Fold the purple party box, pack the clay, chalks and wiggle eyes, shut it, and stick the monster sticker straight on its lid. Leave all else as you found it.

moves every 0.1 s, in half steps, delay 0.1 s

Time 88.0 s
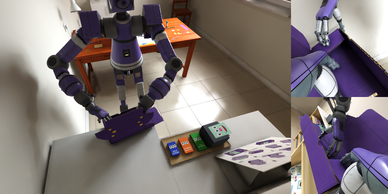C548 R435696369513595473589477462096t515488623i521606624m504607625r487607622e359630439 L477707374498600497589503546096t515510623i521399626m504395625r487394622e544634437

Lt501497501
L500506500
Rm501499501 L500514500504500498500
L500522503508498493500
Rm501498501 L502532504509498492500
R500504497500498500500 L504540505510500490500m499500501
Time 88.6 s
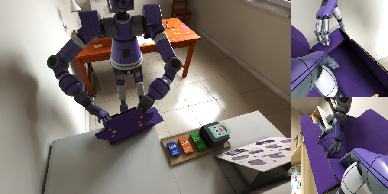C548 R435695369513595473589477462096t515488623i521606624m504607625r487607622e359630439 L476707373500600498588501547096t515509623i521399626m505395624r487394622e543634436

R494506491503486500500e508504493 L504542508508500489500i500495498m498499502
R490508483505474496500e515512489 Li500494498m498499503
R491506476506466495500 L507540508510500490500t501498500i501493498m498499504
R493506472508458493500 Li501493497
R496504472509454494500m500497501 Li501495498m498498504
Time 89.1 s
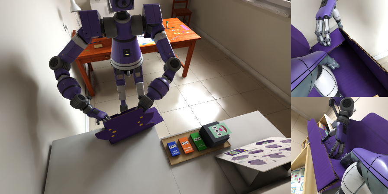C548 R434697367520596478594475477096t515488623i521606624m504607625r487607622e362632437 L476707373500600499588501547096t515509623i521396625m505395623r487394622e542634436

R499504472511452495500 Lt501497501i500499500
R501504471510454497500 Li500502501m497498504
R500506473508456499500 Lm497497504
R499506474510460500500 Li500503501m497497504
R500504483507474500500
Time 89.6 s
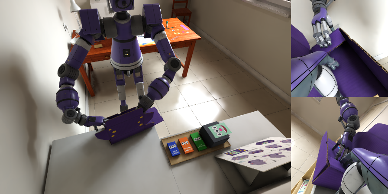C548 R434697362531595497594470517096t515488623i521606624m504605626r487607622e381636422 L476707373499600498588502547096t515510623i521395624m505396624r487394622e542634436

Rm500499500 Lt501498500m497496503
R498504493m500501500 Lm496496503
hold
hold
Lm496495502
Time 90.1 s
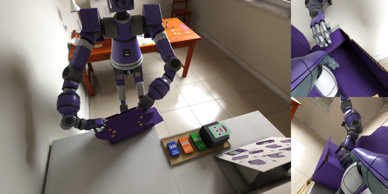C548 R435697361532595503591468526096t515488623i521606624m504606625r487607622e390634415 L476707373498600498588503547096t515509623i521398625m505396626r487394622e543634437

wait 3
R502504494500498503500t500502501i500498501 Lm495494501
R516506495501488513500t500512502i500489502r500494500
R529508494501480523500t500517502i500483502r500488500
R527512490497480528500i500498501r500488500
R514518488494486528500t500510500r500488500 Lt502499500m495493501
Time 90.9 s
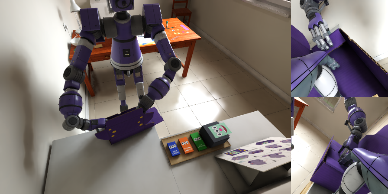C548 R437698361525597505591474532094t515495625i521600625m504606626r487603622e394632412 L476707373498600498588503547096t515509623i521397625m504396626r487394622e543634437

R499526487493492527500t500509499r500488500
R491530488491498526500t500503500i500492500m500497500r500502500
R492520491494500515500t500502500i500490500m500496500r500504500 Lt502499501
R495510494498500506500t500502500i500491500m500495500r500504500
Rt500503500i500494500m500496500r500499500
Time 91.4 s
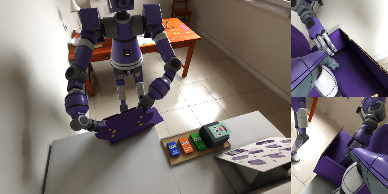C548 R438703359501600500591499541076t515509625i521595626m504604626r487594622e398631410 L476707373498600498589502546096t515508623i521397625m504395625r487394622e543634437

Rt500504500i500493500m500496500 Lm495493501
Rt500503500i500493500m500497500
Rt500503500i500493500m500497500r500499500 Lt502499500
Rt500503500i500493501m500497500r500499500 Lm495492501
Rt500503500m500497500r500499500
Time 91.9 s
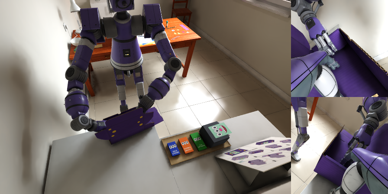C548 R437703359500600500591500541066t515514625i521591625m504598626r487593621e398631410 L476707373499600498589502546096t515508623i521397625m504395625r487394622e543634437

Rt500503499i500493500m500497500r500499500
Rr500499500
Rt500502500i500493500m500498500r500499500
Rt500503500i500493500m500497500r500499500 Lm495492500
Rr500499500 Lt502499500
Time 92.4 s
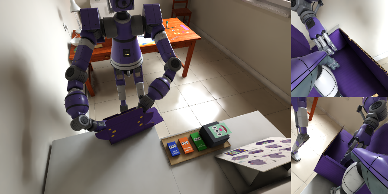C548 R437703359500600500591500541059t515518624i521588625m504594626r488592621e398631410 L476707373499600498589502546096t515508623i521397625m504395625r487394622e543634437

Rt500503500i500493500m500497500r500499500
Rt500503500r500499500
Ri500493500m500498500r500499500
Rt500502500m500498500r500499500
Rt500502500i500493500m500498500r500499500
